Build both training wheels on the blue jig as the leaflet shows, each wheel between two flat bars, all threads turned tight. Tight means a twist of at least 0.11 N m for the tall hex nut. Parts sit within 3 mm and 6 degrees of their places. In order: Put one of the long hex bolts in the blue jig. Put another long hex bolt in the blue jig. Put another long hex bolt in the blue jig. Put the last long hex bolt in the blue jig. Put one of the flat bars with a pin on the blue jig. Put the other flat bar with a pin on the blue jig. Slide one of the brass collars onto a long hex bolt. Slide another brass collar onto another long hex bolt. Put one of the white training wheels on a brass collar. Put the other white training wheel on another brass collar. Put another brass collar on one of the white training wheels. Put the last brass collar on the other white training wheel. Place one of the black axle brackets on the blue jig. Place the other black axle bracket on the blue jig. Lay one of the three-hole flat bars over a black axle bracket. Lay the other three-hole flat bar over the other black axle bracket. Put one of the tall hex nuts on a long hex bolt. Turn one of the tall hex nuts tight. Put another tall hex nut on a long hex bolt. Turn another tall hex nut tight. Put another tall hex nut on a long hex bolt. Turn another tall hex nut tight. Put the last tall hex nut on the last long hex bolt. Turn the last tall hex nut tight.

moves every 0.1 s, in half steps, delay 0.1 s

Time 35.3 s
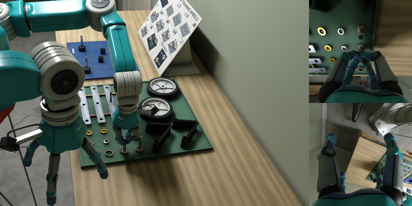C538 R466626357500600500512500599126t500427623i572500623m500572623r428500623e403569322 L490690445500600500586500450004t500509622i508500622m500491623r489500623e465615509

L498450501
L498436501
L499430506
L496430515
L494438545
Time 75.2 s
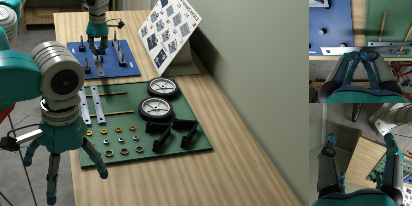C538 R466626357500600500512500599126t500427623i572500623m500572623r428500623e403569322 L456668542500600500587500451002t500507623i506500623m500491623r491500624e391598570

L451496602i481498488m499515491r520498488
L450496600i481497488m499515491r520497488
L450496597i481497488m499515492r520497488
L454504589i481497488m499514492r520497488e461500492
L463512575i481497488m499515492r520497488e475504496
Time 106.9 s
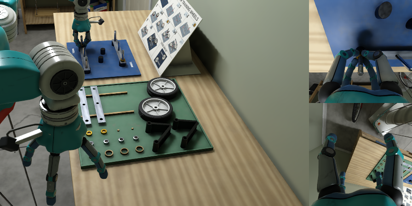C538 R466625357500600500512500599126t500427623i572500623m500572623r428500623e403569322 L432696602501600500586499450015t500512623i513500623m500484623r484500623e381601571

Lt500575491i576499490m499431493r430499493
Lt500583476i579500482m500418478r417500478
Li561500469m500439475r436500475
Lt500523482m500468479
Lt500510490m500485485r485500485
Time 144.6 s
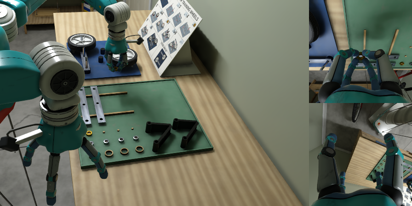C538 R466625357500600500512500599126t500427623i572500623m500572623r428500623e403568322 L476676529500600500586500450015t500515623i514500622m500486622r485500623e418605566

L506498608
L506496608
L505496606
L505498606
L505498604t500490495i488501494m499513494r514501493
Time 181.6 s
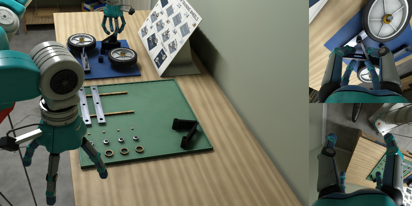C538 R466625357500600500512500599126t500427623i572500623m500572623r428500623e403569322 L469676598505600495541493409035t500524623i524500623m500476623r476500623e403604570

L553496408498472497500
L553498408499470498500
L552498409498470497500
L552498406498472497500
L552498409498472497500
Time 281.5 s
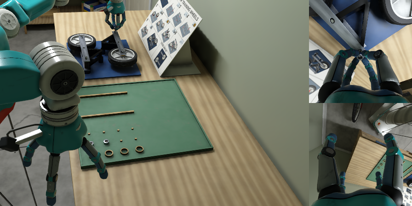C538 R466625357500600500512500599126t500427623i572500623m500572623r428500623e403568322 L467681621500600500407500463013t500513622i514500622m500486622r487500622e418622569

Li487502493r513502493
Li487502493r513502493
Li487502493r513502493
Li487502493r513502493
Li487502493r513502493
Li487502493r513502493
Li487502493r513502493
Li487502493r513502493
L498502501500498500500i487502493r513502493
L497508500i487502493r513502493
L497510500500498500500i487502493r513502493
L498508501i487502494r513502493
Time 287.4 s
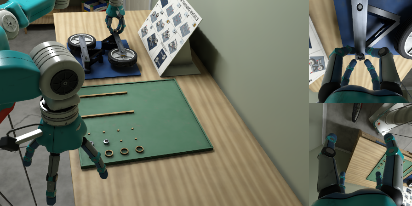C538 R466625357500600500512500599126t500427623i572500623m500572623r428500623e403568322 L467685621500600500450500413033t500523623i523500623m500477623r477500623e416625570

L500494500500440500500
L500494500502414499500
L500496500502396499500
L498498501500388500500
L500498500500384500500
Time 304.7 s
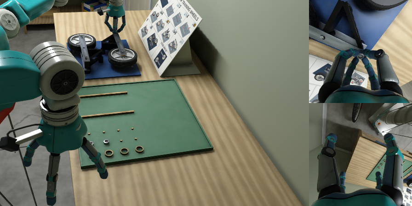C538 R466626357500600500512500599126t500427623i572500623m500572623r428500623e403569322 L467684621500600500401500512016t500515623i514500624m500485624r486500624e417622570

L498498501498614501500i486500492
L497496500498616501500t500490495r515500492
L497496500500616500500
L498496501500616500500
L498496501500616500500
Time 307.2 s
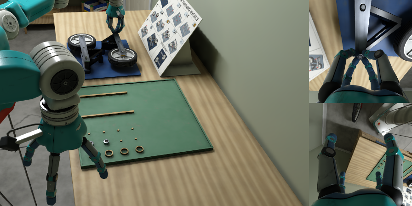C538 R466625357500600500512500599126t500427623i572500623m500572623r428500623e403569322 L467685621500600500451500413014t500514623i513500623m500487623r487500623e416625570

Lt500502500i502500500m500498500r498500500
Lt500503500i503500500m500497500r497500500
Lt500504500i504500500m500496500r496500500
Lt500508500i507500500m500492500r491500500
Lt500506500i507500500
Lm500495500r494500500
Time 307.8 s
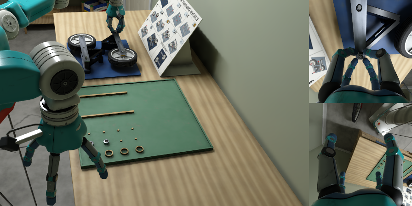C538 R466626357500600500512500599126t500427623i572500623m500572623r428500623e403569322 L467684621500600500448500414024t500519623i518500623m500482623r482500623e416625570

hold
L497498500
hold
hold
hold
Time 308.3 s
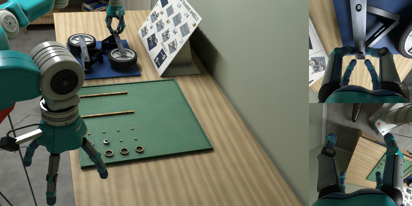C538 R466625357500600500512500599126t500427623i572500623m500572623r428500623e403569322 L467684621500600500448500414033t500523623i523500623m500477623r476500623e416625570

L500498500500472500500
L500496500500440500500
L500496500500414500500
L498496501500396500500
L498498501502388499500
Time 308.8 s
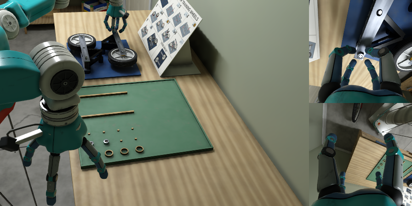C538 R466626357500600500512500599126t500427623i572500623m500572623r428500623e403569322 L467684621500600500494500400033t500523623i523500623m500477623r476500623e417625570

L498498501502386499500
L497498500502386499500
L499498498500384500500
L500498500500384500500
L500498500500386500500
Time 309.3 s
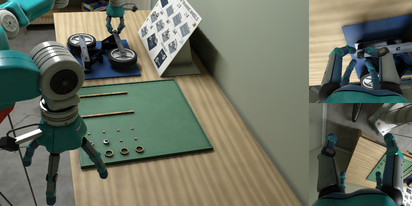C538 R466625357500600500512500599126t500427623i572500623m500572623r428500623e403569322 L467684621500600500584500445033t500523623i523500623m500477623r476500623e416624570

L498496501502386499500
L497496500502386499500
L497498500500386500500
L500498500500384500500
L500498500500386500500
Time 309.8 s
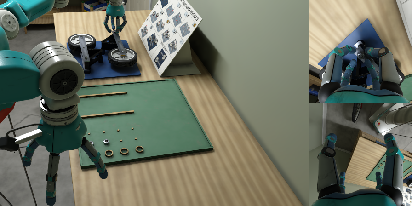C538 R466625357500600500512500599126t500427623i572500623m500572623r428500623e403569322 L467684621500600500589500546033t500523623i523500623m500477623r476500623e417624570

L498498501502386499500
L498498501502386499500
L497498500500386500500
L499498498500386500500
L500496500500384500500
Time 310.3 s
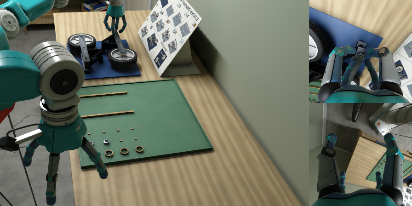C538 R466625357500600500512500599126t500427623i572500623m500572623r428500623e403569322 L467684621500600500504500600033t500523623i523500623m500477623r476500623e417624570

L500496500502386499500
L498498501500386500500
L498498501500384500500
L500498500500388500500
L499498498500404500500
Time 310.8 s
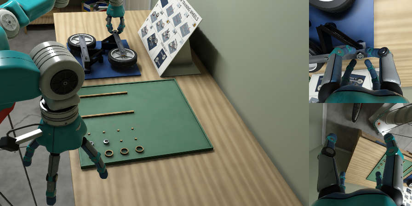C538 R466626357500600500512500599126t500427623i572500623m500572623r428500623e403569322 L467684621500600500415500553033t500523623i523500623m500477623r476500623e417624569

L497498500500426500500t500496500i497500500m500504500r505500500
L498498501502458499500t500495500i496500500m500505500
Lm500505500r506500500
L497498500500498500500t500495500i496500500m500505500r506500500
Lt500495500i496500500m500505500r506500500
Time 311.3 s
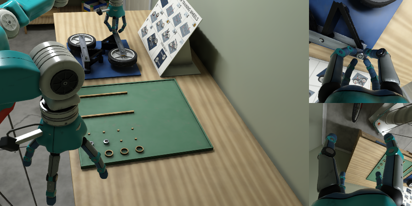C538 R466625357500600500512500599126t500427623i572500623m500572623r428500623e403569322 L467684621500600500401500510024t500519623i520500623m500481623r481500623e417623570

Lt500495500i496500501m500505500r506500500
Lt500495500i496500500m500506499r506500499
Lt500495500i495500500m500506499r506500499
Lt500501500i494500500m500501500r501500500
Lt500498499i499500500m500503499r503500499
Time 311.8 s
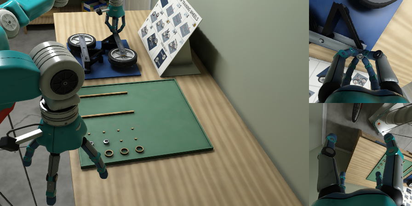C538 R466625357500600500512500599126t500427623i572500623m500572623r428500623e403569322 L467684621500600500401500510015t500513624i515500624m500485624r486500624e417623570

L500498500t500494497i494500497m500509496r509500496
Lt500489495i489500493m500514493r515500492
L500498500500504500500t500491496m500512494r513500493
L500498500500528500500i490500495m500512494
L500498500500554500500
L497498500500580500500
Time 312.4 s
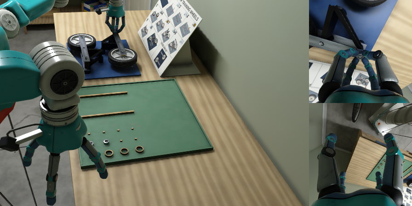C538 R466625357500600500512500599126t500427623i572500623m500572623r428500623e403569322 L467685621500600500403500524013t500513623i514500623m500486624r487500624e417623570

L497498500500600500500
L500498500498608501500
L500498500498610501500
L499498498500610500500
L497496500500610500500
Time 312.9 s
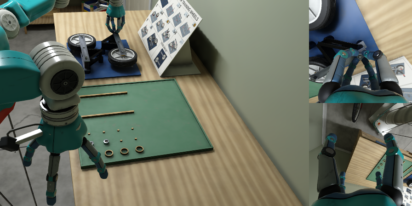C538 R466626357500600500512500599126t500427623i572500623m500572623r428500623e403569322 L468685621500600500461500592013t500513623i514500623m500486624r487500623e417624570

L497496500500608500500
L498498501500608500500t500491495i489500494m500513493r513500493
L498498501498610501500
L498498501498610501500
L498498501500610500500
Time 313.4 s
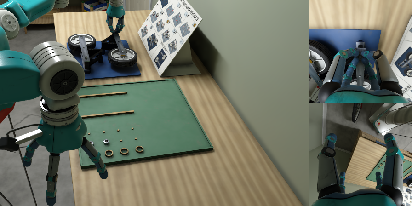C538 R466626357500600500512500599126t500427623i572500623m500572623r428500623e403569322 L467685621500600500557500582013t500512623i514500623m500486623r487500623e417624570

L497496500500610500500t500493496i491500495m500512494r512500494
L497496500500610500500
L498498501500608500500t500492496i490500495
L498496501500610500500
L498496501500610500500
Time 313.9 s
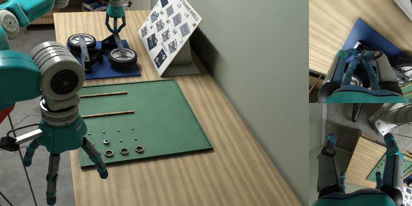C538 R466626357500600500512500599126t500427623i572500623m500572623r428500623e403569322 L467685621500600500600500496013t500513623i514500623m500486623r487500623e416624570

L498498501498610501500t500491496i488500495m499514493r514500493
L498496501498608501500t500490495i487500494m499515492r515500492
L498496501500608500500t500489495i486500493m499516491r516500491
L498498501499608498500
L498498501499594498500
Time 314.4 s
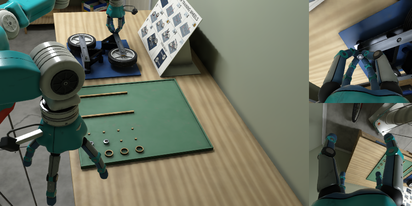C538 R466626357500600500512500599126t500427623i572500623m500572623r428500623e403569322 L467685621500600500550500413013t500513623i514500623m500487623r487500624e416625570

L498498501500570500500m499515492
L498496501500540500500t500491495i488500494m499514493r515500492
Lt500490495i486500493m499515492r516500491
Lm499515492
Lt500490494i486500492m499515491
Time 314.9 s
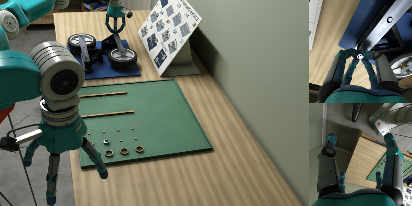C538 R466626357500600500512500599126t500427623i572500623m500572623r428500623e403569322 L467685621500600500509500400012t500512623i514500623m500487623r487500624e416625570

Lt500487493i482500490m499519489r520500488
Lt500481488i474500482m499527481r528500480
L498496501500504500500t500479486i471500479m499530478r531500476
L498496501500520500500m499530478
L498496501502540499500m499530478
L498496501502558499500m499530478
L498496501500568500500
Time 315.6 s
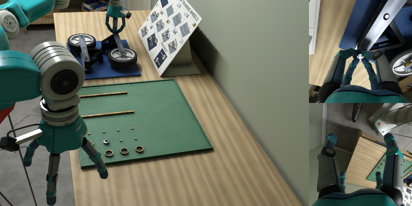C538 R466626357500600500512500599126t500427623i572500623m500572623r428500623e403569322 L467685621500600500495500400011t500512623i514500622m500487623r488500623e416625570

L498496501500566500500
L500496503500552500500t500484491i477500486m499524485r524500484
L500496503500530500500t500496498i492500496m500510495r508500496
L500498503500512500500t500502501i501500500m500501499r498500501
Lt500504500i502500500m500500499r497500500
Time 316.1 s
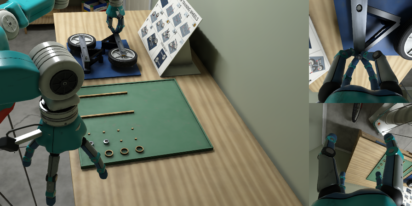C538 R466625356500600500512500599126t500427623i572500623m500572623r428500623e403569322 L467685621500600500450500413012t500510622i514500623m500485624r489500623e416625570

Lt500504500i503500500m500498499r496500500
L500498500t500504499i504500499m500496499r496500499
Lt500509500i509500500m500491500r491500500
Li506500500m500493500
Lm500495501
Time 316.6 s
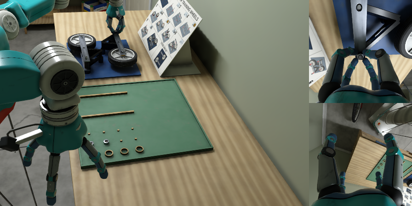C538 R466626357500600500512500599126t500427623i572500623m500572623r428500623e403569322 L467685621500600500448500414022t500518623i519500622m500482622r482500623e416625570

hold
Lr499500500
hold
hold
L498496501500480500500
L498496501500460500500
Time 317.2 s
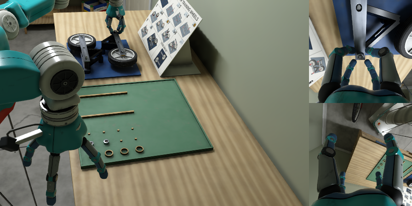C538 R466626357500600500512500599126t500427623i572500623m500572623r428500623e403569322 L467685621500600500450500414033t500524623i523500623m500477623r477500623e416625570

L500498500500442500500
L500498500500432500500
L500498500502436499500
L500500500502450499500t500496500i497500500m500505500r504500500
L498500501500472500500i496500500m500506500r505500500
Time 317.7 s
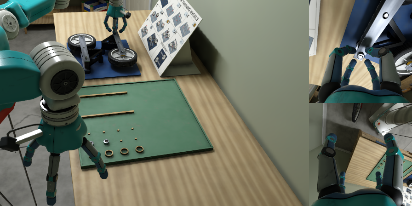C538 R466626357500600500512500599126t500427623i572500623m500572623r428500623e403569322 L467685621500600500501500400033t500523623i523500623m500477623r477500623e417625570

Lt500496500i496500500r505500500
Lt500496500i496500500m500506500r505500500
L497498500500500500500t500496500i496500500m500506500r505500500
Lt500496500i496500500m500506500r505500500
Lt500496500i495500500m500506499r506500499
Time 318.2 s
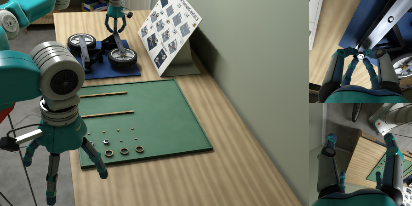C538 R466626357500600500512500599126t500427623i572500623m500572623r428500623e403569322 L467685621500600500509500400019t500517623i518500623m500485624r483500623e417626570

Li495500500m500501499r506500500
Lt500501500i495500500r505500500
L500498500t500498499i499500499m500503498r502500499
L500498500t500487493i483500490m500521489r518500489
Lt500475484i468500475m500535474r532500473
L500498500500504500500t500469476i461500463m500541461r540500460
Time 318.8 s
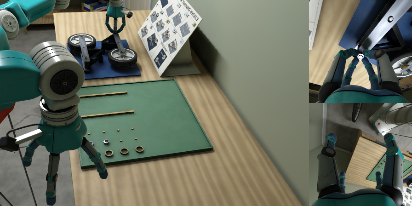C538 R466625357500600500512500599126t500427623i572500623m500572623r428500623e403569322 L467685621500600500509500400015t500515623i514500623m500487623r487500624e417626570

L500496500500520500500t500471477i462500464m500540462r538500463
L502496499499538498500
L502496499499558498500t500472479r537500465
L500496500500568500500i462500465m500539463r538500464
L499498498500564500500
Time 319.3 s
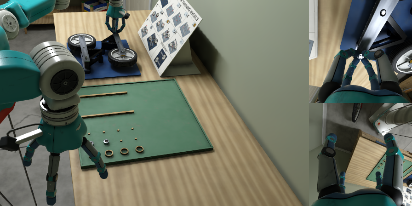C538 R466625357500600500512500599126t500427623i572500623m500572623r428500623e403569322 L467685621500600500483500401011t500513622i513500622m500488622r489500622e417626570

L499498498500552500500t500478486i469500476m500532475r531500475
L499494498500530500500t500492496i488500494m500513494r513500494
L499492498500512500500t500501500i501500500m500499500r500500499
Lt500502500i502500500m500497500r499500500
Lt500502499i503500499m500496499r498500499
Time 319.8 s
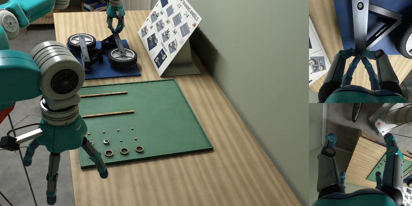C538 R466625357500600500512500599126t500427623i572500623m500572623r428500623e403569322 L467685622500600500449500414013t500515623i514500623m500488623r487500623e416625570

Lt500503499i503500499m500496499r498500499
Lt500507500i507500500m500490500r492500499
Lt500506501m500491501r490500500
Lt500505501i505500501r493500500
Lr497500501
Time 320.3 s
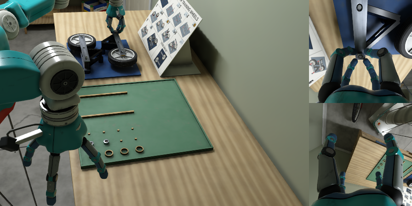C538 R466626357500600500512500599126t500427623i572500623m500572623r428500623e403569322 L467685621500600500448500414028t500521622i521500622m500479623r480500622e416625570

Lm500499500
hold
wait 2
L500498500500482500500
L500498500500460500500
L500498500500442500500
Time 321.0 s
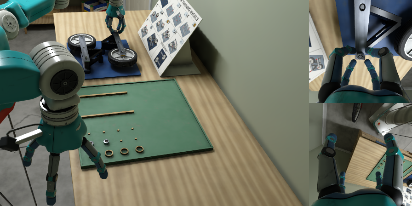C538 R466625357500600500512500599126t500427623i572500623m500572623r428500623e403569322 L467685621500600500457500410033t500523623i523500623m500477623r477500623e416625570

L500498500500432500500
L497498500500436500500
L497500500500450500500t500497500i497500500m500504500r505500500
L498500501500472500500t500496500i496500500m500505500r506500500
Lt500496500
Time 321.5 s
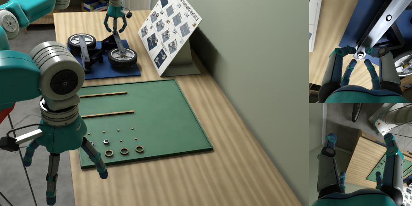C538 R466625357500600500512500599126t500427623i572500623m500572623r428500623e403569322 L467685621500600500507500400031t500522623i522500623m500478623r478500624e417626570

Lt500496500i496500500m500505500r506500499
Lt500496500i496500500m500505500r506500499
Lt500496500i496500500m500505500r505500500
Lt500496500i496500500m500505500r505500500
Lt500496500i495500500m500505500r501500500
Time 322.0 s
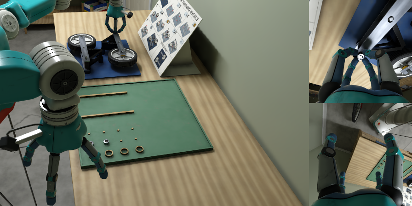C538 R466625357500600500512500599126t500427623i572500623m500572623r428500623e403569322 L467685621500600500509500400018t500516623i516500623m500485623r486500623e417626570

Lt500501500m500505500r499500500
Lt500499500i499500500m500502499r502500499
Lt500487493i483500490m500518489r520500489
Lt500475484i469500476m500532474r534500474
L499498498502502499500t500469476i461500463m500540462r541500462
L499496498502518499500i462500464
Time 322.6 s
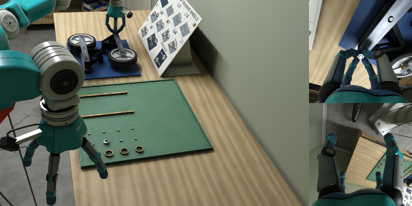C538 R466626357500600500512500599126t500427623i572500623m500572623r428500623e403569322 L467685621500600500508500400013t500514623i513500622m500488623r488500623e417626570

L500496500499538498500t500471477i463500465r539500463
L500496500497558500500m500538464r538500464
L500498500500570500500r537500465
L503498498500566500500t500473479i460500464r534500468
L504498495500554500500t500479486i466500475m500530476r527500479
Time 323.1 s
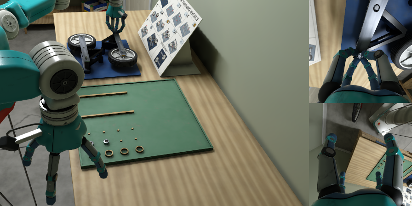C538 R466625357500600500512500599126t500427623i572500623m500572623r428500623e403569322 L467685622500600500471500404009t500512621i516500623m500490622r492500621e417626570

L504496495499532498500t500492496i485500494m500511494r510500495
L504494492t500501500i499500500m500499500r499500500
L504494492498506501500t500502500i500500499m500498500r498500500
Lt500502499i502500499m500497499r498500499
Lt500503499i504500499m500498499r499500498
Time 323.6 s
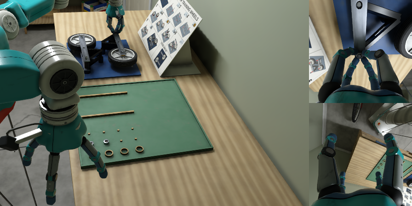C538 R466625357500600500512500599126t500427623i572500623m500572623r428500623e403569322 L467685622500600500449500414015t500514622i517500624m500486623r488500623e416625570

Lt500508500i507500500m500491499r491500499
Lt500507501i505500500m500491500r489500499
Lm500493501r489500501
L498498501t500502501r495500501
Lr499500501
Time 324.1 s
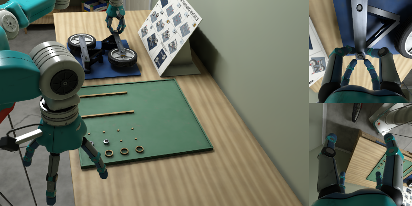C538 R466626357500600500512500599126t500427623i572500623m500572623r428500623e403569322 L468684621500600500448500414031t500522622i523500623m500478622r478500622e417626570

hold
hold
hold
L498480494500498500500
L501462484500492500500
L502454459502480499500e459436508
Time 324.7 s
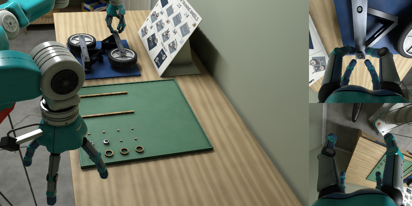C538 R466626357500600500512500599126t500427623i572500623m500572623r428500623e403569322 L468682620500600500449500414033t500523623i523500623m500477623r476500623e416625570

L503460430502468499500
L502474409499458498500
L504486395499454498500
L503494390498452501500
L505496389497450500500
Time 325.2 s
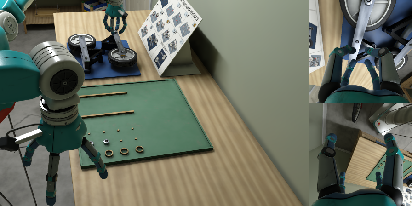C538 R466625357500600500512500599126t500427623i572500623m500572623r428500623e403569322 L469675599500600501481501402033t500523623i523500623m500477623r476500623e405606570

L506498391499450498500
L505498389500448500500
L505498389500448500500
L507498392499450498500
L506498391499450498500
